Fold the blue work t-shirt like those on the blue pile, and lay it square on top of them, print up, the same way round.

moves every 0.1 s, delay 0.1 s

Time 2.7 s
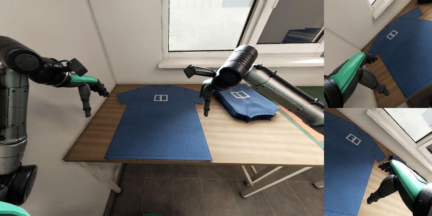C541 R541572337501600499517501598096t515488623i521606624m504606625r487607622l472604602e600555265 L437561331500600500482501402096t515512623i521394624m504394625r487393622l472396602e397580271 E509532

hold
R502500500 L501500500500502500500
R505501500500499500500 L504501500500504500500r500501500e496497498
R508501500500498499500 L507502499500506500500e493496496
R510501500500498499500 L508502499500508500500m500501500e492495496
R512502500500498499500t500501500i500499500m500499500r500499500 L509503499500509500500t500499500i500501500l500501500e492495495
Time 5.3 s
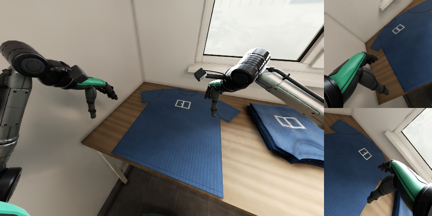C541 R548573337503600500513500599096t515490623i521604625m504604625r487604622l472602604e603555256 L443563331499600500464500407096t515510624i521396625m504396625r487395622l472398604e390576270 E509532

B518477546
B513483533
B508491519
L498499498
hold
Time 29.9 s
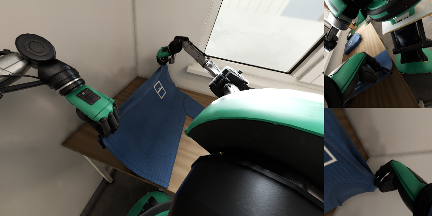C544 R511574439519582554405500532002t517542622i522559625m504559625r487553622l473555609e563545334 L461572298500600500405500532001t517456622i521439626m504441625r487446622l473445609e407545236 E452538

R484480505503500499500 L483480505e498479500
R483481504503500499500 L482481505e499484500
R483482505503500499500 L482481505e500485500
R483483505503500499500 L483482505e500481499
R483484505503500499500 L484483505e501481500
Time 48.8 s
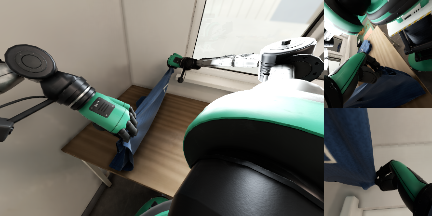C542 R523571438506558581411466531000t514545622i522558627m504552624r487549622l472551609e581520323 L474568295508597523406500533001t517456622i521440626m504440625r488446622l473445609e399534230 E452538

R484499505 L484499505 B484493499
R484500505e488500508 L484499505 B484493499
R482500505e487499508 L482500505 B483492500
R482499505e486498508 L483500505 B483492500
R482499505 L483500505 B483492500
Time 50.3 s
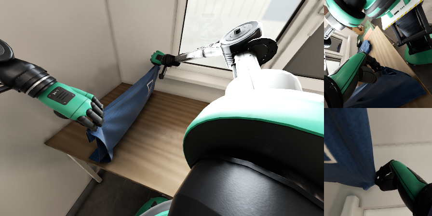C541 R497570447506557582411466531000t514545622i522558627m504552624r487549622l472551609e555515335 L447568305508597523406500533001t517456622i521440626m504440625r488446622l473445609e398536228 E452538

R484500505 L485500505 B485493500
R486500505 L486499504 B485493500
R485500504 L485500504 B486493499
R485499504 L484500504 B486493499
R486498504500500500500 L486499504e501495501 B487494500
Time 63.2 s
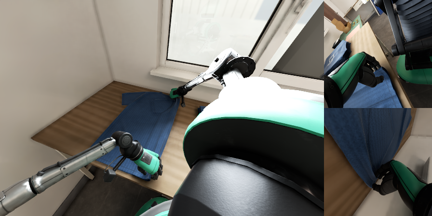C541 R543631431544567560410532530023t515528624i521566625m504566625r487566621l472568609e556532338 L494629290500600500405500532023t515472624i521434625m504434625r488434621l473431609e417565241 E452538

R500497500t500494500i500506500m500506500r500506500l500506500 L500499500t500506500i500494500m500494500r500494500l500494500
R501497500500500501500t500498500i500502500m500502500r500502500l500502500 Lt500502500i500499500m500499500r500499500l500499500
R500495499500500502500t500494500i500506500m500506500r500506500l500506500 L501497500t500506500i500494500m500494500r500494500l500494500
R500493499500501503500t500498500i500502500m500502500r500502500l500502500 L501496500t500502500i500499500m500499500r500499500l500499500
R499490498500501503500t500494500i500506500m500506500r500506500l500506500 L501493500t500506500i500494500m500494500r500494500l500494500
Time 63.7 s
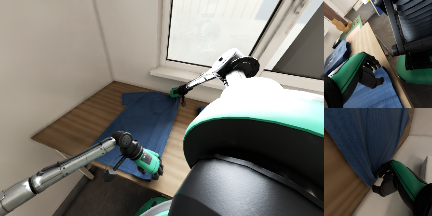C541 R543629431542568560409529530037t515521624i521573625m504573625r487573621l472575609e559531337 L494629290500600500405500532036t515479624i521427626m504427626r487427621l473425609e417565241 E452538

R500489497500500503500t500498500i500502500m500502500r500502500l500502500 L500491500t500502500i500499500m500499500r500499500l500499500
R499487496500500503500t501494500i500505500m500505500r500505500l500505500 L500489500t500506500i500494500m500494500r500494500l500494500
R499486495499500504500t501498500i500501500m500501500r500502500l500502500 L500488500t500501500i500499500m500499500r500499500l500499500
R499483495499501503500t500494500i500505500m500505500r500505500l500505500 L500487501t500506500i500494500m500494500r500494500l500494500
R500484494499501503500t500498500i500502500m500502500r500502500l500502500 L500486501t501501500i500499500m500499500r500499500l500499500
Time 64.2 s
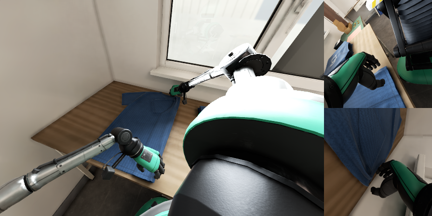C541 R542624429539571559408525531046t515517624i521577625m504577625r487578621l472580610e563528335 L494624290500600500405500532045t514483624i521423626m504423626r487423621l473421609e416563241 E452538

R498483495500500503500t500494500i500506500m500506500r500505500l500505500 L500487501t501506500i500494500m500494500r500494500l500494500
R499485493499500503500t500498500i500502500m500502500r500502500l500501500 L500488500t500502500i500499500m500499500r500499500l500499500
R499484494499501504500t500496500i500504500m500504500r500504500l500504500 L499488501t500505500i500495500m500496500r500495500l500496500
R499484493498501504500m500501500r500502500l500502500 L498488502t500502500i500498500m500499500r500498500l500499500
R497485492497500505500t500497500m500502500r500503500 L496488502t500503500i500497500m500497500r500497500l500497500
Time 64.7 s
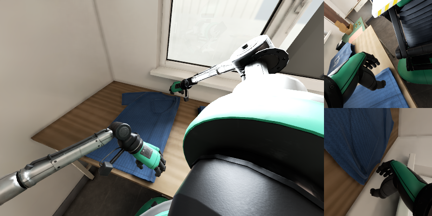C541 R541616426534574558407519532057t515511625i521583625m504583625r487584621l472586610e570521331 L494617291500600501405500532057t515489625i521417626m504418626r487417622l473415609e415560241 E452538

R496485490497500504500i500502500m500502500l501501500 L495489503r500498500
R496485489498501504500 L493489504t500502500i500498500m500498500
R496484489498501504500t500499500r500501500l500501500 L491488505m500498500l500499500e496491501
R494485487497500505500 L488488505r500499500
R493485486497500505500t500499500i500501500m500501500r500501500l500501500 L487488506t500501500i500499500r500499500l500499500
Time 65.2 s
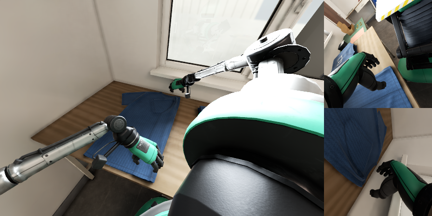C542 R539609421529578555406513531061t515509625i521585625m504585625r487585621l472588610e574517327 L491612292500600501405500532061t515491625i521415626m504415626r487415622l473412609e414558241 E452538

R493484485497501505500t500499500 L486488507t500501500
R493484485497501504500t500499500m500501500r500501500 L485488508t500502500i500499500m500499500r500499500l500499500
R492484484497500504500t500499500i500501500m500501500 L483488508
R492484483498500505500t500499500m500501500r500501500l500501500 L482488508i500499500m500499500r500499500
R491484482498500505500t500499500 L481488509r500499500
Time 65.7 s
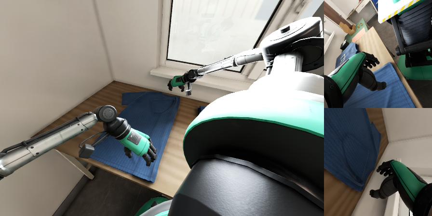C542 R534601412522583551405506531064t515508625i521586625m504586625r487586621l472589609e579510321 L482605297500600501405500532064t515493625i521414626m504414626r487414622l473411609e412554241 E452538

R491484481497501505500t500498500i500501500m500501500r500501500e502483490 L481488509t500501500i500499500m500499500r500499500l500499500
R490484480497501504500 L480488509i500499500r500499500
R490485481497500504500t500499500 L480488509
R494491487 L487492506
R498496495
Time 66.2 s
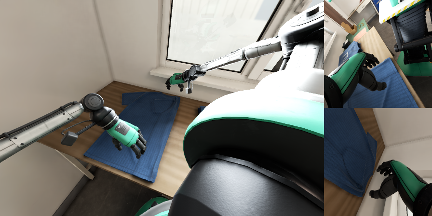C541 R529594404516586548405500532066t515506625i521587625m504587625r487587621l473588609e580504317 L474600301500600501405500532065t515493625i521413626m504413626r487413622l473411609e410552240 E452538

hold
hold
L500500500
hold
R499499500
R499499500
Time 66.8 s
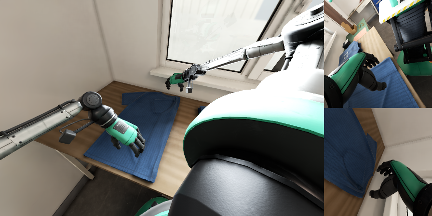C541 R529594403516587547405500532066t515506625i521587625m504587625r487587621l473588609e581503316 L473600301500600501405500532065t515493625i521413626m504413626r487413622l473411609e410551241 E452538

hold
hold
B502501500
B507504500
R499499500 B515508500
B523512500
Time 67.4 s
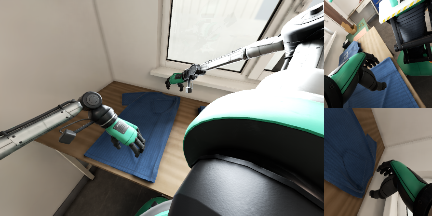C541 R529594404516587547405500532066t515506625i521587625m504587625r487587621l473588609e580503316 L473600301500600501405500532065t515493625i521413626m504413626r487413622l473411609e409551241 E452538

B530515500
B535518500
B539520500
B541522500
B542522500
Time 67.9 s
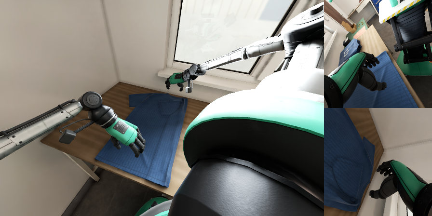C542 R529594404516587547405500532066t515506625i521587625m504587625r487587621l473588609e580503316 L473600301500600501405500532065t515493625i521413626m504413626r487413622l473411609e410551240 E452538

B541521500
B538519500
B532517499
B526514499
B518510500
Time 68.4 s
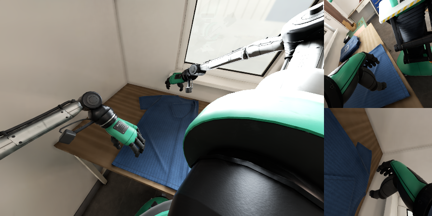C542 R529594403516587547405501532066t515506625i521587625m504587625r487587621l473588609e581503315 L473600301500600500405500532065t515493625i521413626m504413626r487413622l473411609e411551240 E452538

B510505501
hold
hold
hold
hold
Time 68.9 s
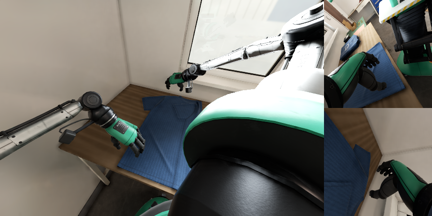C542 R529594404516587547405500532066t515506625i521587625m504587625r487587621l473588609e580503316 L473600301500600501405500532065t515493625i521413626m504413626r487413622l473411609e410551240 E452538

hold
hold
R499500501
R498502502499500501500
R495505504498499503500
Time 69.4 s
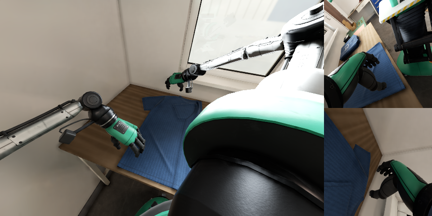C541 R529594404516587547405500532066t515506625i521587625m504587625r487587621l473588609e580503316 L473600301500600501405500532065t515493625i521413626m504413626r487413622l473411609e410551240 E452538

R491508507498499504500e511528506
R487511509497498505500e511535508
R484514511496499505500e507541511
R480516512496499505500e502545513
R474519513496499504500e497550514
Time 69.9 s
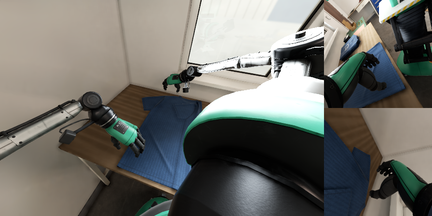C541 R523599407509590543405495530066t515506625i521587625m504587625r487587621l473588609e584517319 L473600301500600501405500532065t515493625i521413626m504413626r487413622l473411609e410551240 E452538

R469520512495499503500e490551516
R465521511494500503500e483552516
R462522509494501502500e476548516
R457518508495501501500e469544516
R455516505495501500500e466539513
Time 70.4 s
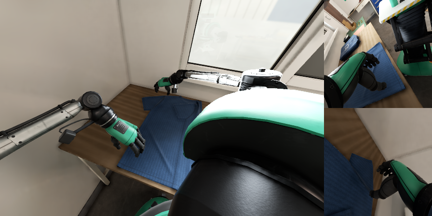C542 R507609413504594534405493530066t515506625i521587625m504587625r487587621l473588609e578542327 L473600301500600501405500532065t515493625i521413626m504413626r487413622l473411609e410551240 E452538

R458513502496501499500
R461509501496501499500
R466507499497501499500
R472504498498501499500
R480502498499500499500
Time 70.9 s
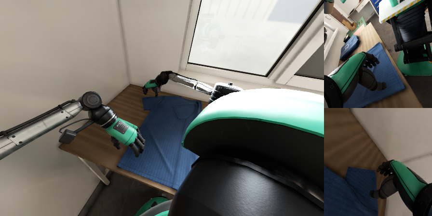C541 R487616415505596526405496532066t515506625i521587625m504587625r487587621l473588609e561557333 L473600301500600501405500532065t515493625i521413626m504413626r487413622l473411609e410551240 E452538

R489500499499500499500
hold
hold
hold
hold
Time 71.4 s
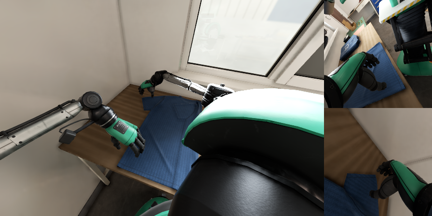C541 R481616414507597525405498532066t515506625i521587625m504587625r487587621l473588609e556559334 L473600301500600501405500532065t515493625i521413626m504413626r487413622l473411609e410551241 E452538

R500502501t500501500 L498505500t500499500i500501500r500501500l499500500
R499505502i500499500m500499500r500499500l500500499 L496511500t500496500m500501500r500502500l500502500
R498507503499500501500t500504500i500497500 L493517500t500499500m500502500l500501500
R497508504t500501500m500498500r500498500 L492519500t500496500i500502500r500503500l500502499
R498509505t500503500m500499500l499501499 L491522500t501487499i500508500m500505499
R497510504499500500500t500508500i500495500m500497500r500497500l499500499 L490524501t500496500i500504500m500505500r500504500
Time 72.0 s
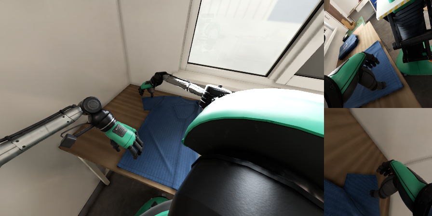C541 R481619415506597524405498532062t515509625i521585625m504586625r487586621l473585610e554560334 L471606302500600501405500532062t515491625i521414626m504415626r487415622l473415610e410554240 E452538

R498510504t500501500i500499500m500499500l499501499 L490524501i500501500m500501500l499501499
R498510504498500501500t500507500i500495500m500497500r500497500l499500499 L491524501t500496500i500503500m500504500r500505500l500504500
R499511504t500499500i500500501l499506498 L493523500499500499500t500499500i500503500m500502500r500502500l500503500e503507499
R498511503499500501500t500503499i500498500m500499500r500497500l499501498 L494522500t500497500i500503500m500502500r500505500l500505500
R499510502499500500500t501508499i500495500m500497500 L496519500t500488498i500507499m500505499r500503500
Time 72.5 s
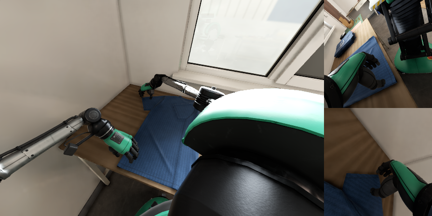C541 R480624417505597522405498532052t515514625i521580625m504583625r487583621l473582611e549563335 L467618302501600500405501532047t515483624i521421626m504420625r487420622l473418609e412559239 E452538

R499510501499500500500t500499500i500499500l500504499 L498518500t500499500i500503500m500504500r500503500
R500509501t500498500l500500499 L499515500t500496500i500504500m500502500
R500509500i500502500 L500513500t500505501i500500501m500501501r500502500l500501500
R501508500l499498499 L500511499i499500500r500501500
R500508500l500499500 L500510499i500500499m500502500r500501500
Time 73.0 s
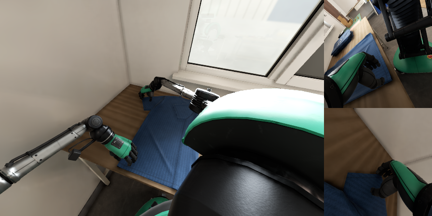C541 R479629418505598521405498532051t515514624i521579626m504580625r487581621l473583610e545565334 L465627303502600499405502532039t515479624i521426626m504424625r487424622l473422609e414563239 E452538

R500506500 L500508500
R500505500m500499500r500499500 L500506500r500501500l500501500
R500504500 L500504500i500500501
R500503499 L500503499i500500501
hold
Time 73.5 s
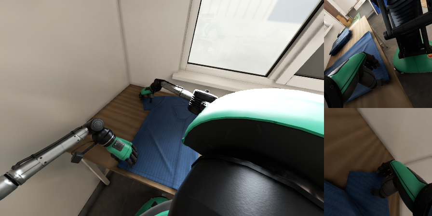C541 R479633418505598521405498532051t515514624i521579625m504579625r487580621l473582610e544566334 L465631303502600499405502532041t515481625i521426625m504425625r487425622l473423609e415565238 E452538

R500500500
R500500500
hold
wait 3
L500500501
hold
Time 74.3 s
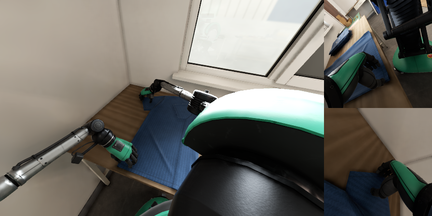C541 R479633418505598521405498532051t515514624i521579625m504579625r487580621l473582610e544566334 L465631302502600500405502532041t515481625i521426626m504425625r487425622l473423609e415565238 E452538

hold
L500499500
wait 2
R500501500 L500501500
R501504500 L501503499
R501506499 L501505499
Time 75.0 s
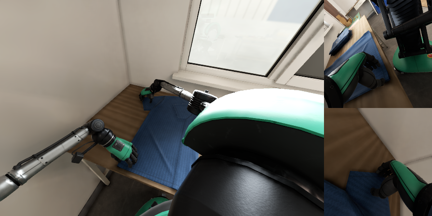C541 R479633418505598521405498532051t515514624i521579625m504579625r487580621l473582610e544567334 L465631303502600500405502532041t515481625i521426626m504425625r487425622l473423609e415565239 E452538

R502507499 L501506499
R501507499 L501506500
R501507499 L502506499
R501506499 L502505499
R501506500 L501505499
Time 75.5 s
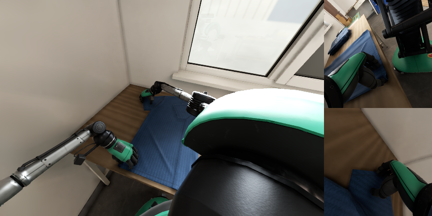C541 R480636418504598521405497532051t515514624i521579625m504579625r487580621l473582610e543568334 L466634303502600500405502532040t515481625i521427626m504426625r487425622l473423609e416567239 E452538

R501506500 Lt500499500
Rt501500501 Li500498500
hold
Li500497500m501498501
Ri500499500
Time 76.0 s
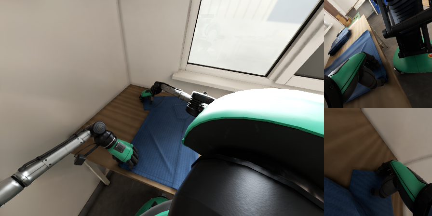C541 R480637418505598521405498532051t514514624i521580625m504579625r487580621l473582610e542568334 L466634303502600500405502532040t515482625i521427625m504427625r487425622l473423609e416567239 E452538

R502506500t501503500i500498500m500499500r500495500l500496500 Lt500496499i500500501m500500501r500505500l500505500
R504506500t502511499i500494500m500497500r500494500l500494500 L501504500t500490499i500503500m500501500r500506500l500506500
R505506500t502521496i500489499m500494499 L502504499t501482496i500508499m500504499
R505506499t503532492i500483497m500491498r500497500l500496500 L502504499t502475493i500513497m500507498r500504500l500504500
R504506499t503528492i500483497m500490498r500496500l500495500 L502504500t502476492i500514497m500508499r500503500l500504500
R504505499t502515496m500492499r500494500l500494500 L501503500t501486496r500504500l500504500
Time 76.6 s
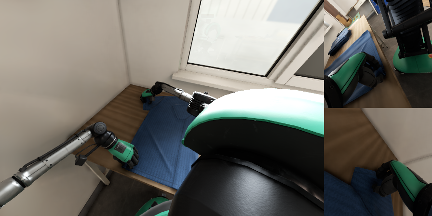C541 R481637418504598521405497532025t515532622i520571624m504573624r487574622l473576610e544568334 L467634302502600500405502532018t516465621i521433624m504431624r487431622l473429609e416567239 E452538

R504504499t500503500i500493499m500493500r500492500l500492500 L501502500i500507499m500504500r500505500l500505500
R505504498t499496503i500497501r500492500l500493500 L501502499t500499500i500505499r500505500l500505500
R505504499t499494503i500499501r500494500l500494500 Lt500499500i500505499m500503500r500505500l500505500
R505504499t499493503m500499501r500495500l500495500 L501502499t500500501i500504500
R504504499m500499501r500496500 L501502499t500496499i500505499m500502500
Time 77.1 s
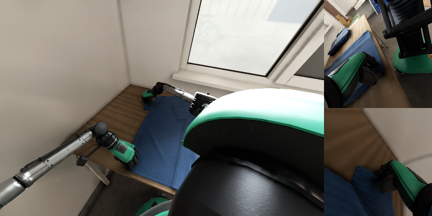C541 R482637417504598521405497532005t516543620i520561623m504563624r487564622l473566610e546568333 L468634302502600500405502532003t516457619i521440623m504438623r487438622l473436609e416567239 E452538

R504504499t500495502m500500501l500497500 L501502499m500502500r500502500l500501500
R504504499t501502500i500497500m500498500r500498500 L501502499t501490496i499507498m500504500r500502500l500502500
R504504499t501508498i500495499m500497499 L501502499t501490497m500503500
R504504499t502516494i500491498m500494498r500499500l500499500 L501502500t502484494i499510497m500504499
R503504499t502518492i500490497m500494498r500498500l500498500 L501502500t502483492i500512496m500505498r500502500l500502500
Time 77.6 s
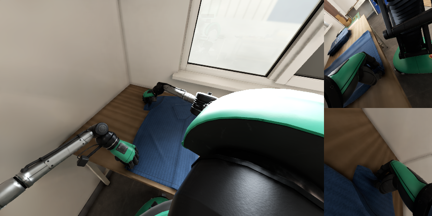C541 R484637417504598521405497532005t516540621i520559623m504562624r487560622l472562610e547568333 L469634302502600500405502532001t516457620i521441624m504441624r487441622l473439609e416567239 E452538

R503504499t502514494 Lt502484493e499497502
Rt501511495r500498500l500498500 Lt502486494i500512496m500504499r500502500l500502500
Rt501509497i500492498r500498500 L500503500t501488495i499511497
Rt501507498i500493499m500498500l500499500 Lt501489496i499510497r500501500l500501500
Rt501514494i500489497m500496499l500499500 L500503499t502485493i499512496m500505498r500501500l500501500
Rm500495499r500498500l500498500 Lt502484493l500501500
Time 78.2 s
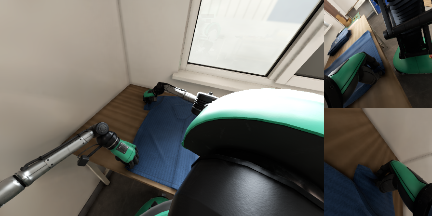C541 R484636417504598521405497532001t516543621i520559624m504559624r487557622l472559610e548568333 L469634302502600500405502532001t516457621i521441625m504442624r487444622l473442609e416566239 E452538

Rt502519491i500486495m500493498 Lt502481491i499514495m501506498r500501500
R503505499t502520491i500485495 Lt502480491i499515495
Rt502521490r500499500l500499500 L501503500r500501500l500501500
Ri499484494m501493497r500498500l500498500 Lt503479490m500506497r500501500
Rt502521489 Li500516494m500507497r500502500l500502500
hold
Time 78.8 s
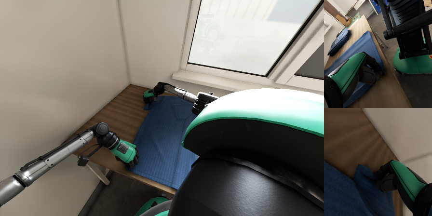C541 R484636417504598521405497532000t516544622i521559625m504557624r487554622l472556610e549568333 L469634302502600500405502532000t516457621i520441625m504442624r487445622l473443609e416566239 E452538

Ri499483494
Rm500493497
Rt502522489r500499500 Lt502478490
Rl500499500
Ri499483493m501493497
Lt502478489i498517493m500507497
Lr500501500
Rt502523489 Lm500508497
hold
Ll500501500
Rr500499500
hold
R502502500l500499500 L500502500
R503499499m500492496 L500500500500500501500
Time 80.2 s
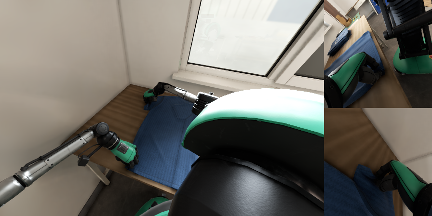C541 R484636417504598521405497532000t517544622i521558625m505556625r487552622l472554610e549568333 L469634302502600500405502532000t515457622i519441625m504443625r487447622l473446609e416566239 E452538

R503495499i499482493 L500498500
R503490499500500500500 L501496500
R504486499500500501500 L501494499501500501500
R504485498t502523488 L501492499
R505485498 L501492499
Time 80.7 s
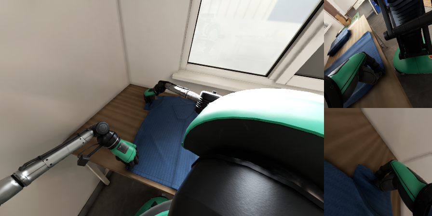C542 R486633416504598521405497532000t517544622i522558626m504556624r487551622l472553610e552566332 L470632301501600500405501532000t515457622i519441625m504443625r487447622l473446609e415565239 E452538

R504485499 L502492500500500501500t503477489
R506484499m500493497 L502492499
R506484498500500501500 L503491499
R508483497 L502491499500500501500i501518493r500501500
R508484496 L503491499
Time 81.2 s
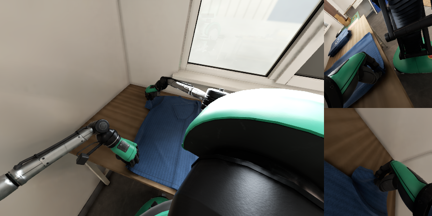C542 R489625415503598521405496532000t517544622i522558626m504555624r487551622l472553610e558563332 L471628301499600500405499532000t515456622i519441625m504443625r487447622l473446609e414564239 E452538

R509483497 L503491499
R510484497500500501500 L503492498501500501500
R511485496 L503492498
R511486496 L504492498500500501500
R512486496500500501500 L505492499500500502500
